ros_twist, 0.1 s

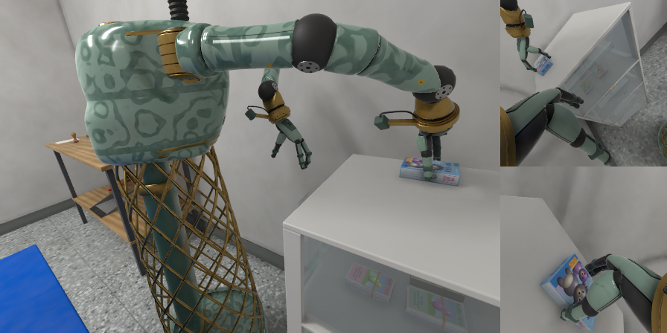R 552 -253 233, 12 -13 -99, 71 70 0, 65, tips 13 0 105, 18 77 105, 3 77 105. L 299 -53 215, -12 12 -98, -69 70 17, 81, tips 13 10 103, 18 -89 104, 3 -90 105. Camera 139 -664 446, 7 93 -36, 99 -11 -9

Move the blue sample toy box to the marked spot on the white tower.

right_twist: {linear: {x: 0.000, y: 0.000, z: 0.003}, angular: {x: 0.00, y: 0.00, z: 0.00}}
right_gripper: {position: 0.047}
right_thumb: {thumb_x: 0.000, thumb_y: 0.031, thumb_z: -0.005}
right_index: {index_x: -0.005, index_y: -0.019, index_z: -0.005}
right_middle: {middle_x: 0.000, middle_y: -0.013, middle_z: 0.000}
left_twist: {linear: {x: 0.000, y: 0.000, z: 0.000}, angular: {x: 0.00, y: 0.00, z: 0.00}}
left_gripper: {position: 0.081}
left_thumb: {thumb_x: 0.000, thumb_y: 0.000, thumb_z: 0.000}
left_index: {index_x: 0.000, index_y: 0.000, index_z: 0.000}
left_middle: {middle_x: 0.000, middle_y: 0.000, middle_z: 0.000}
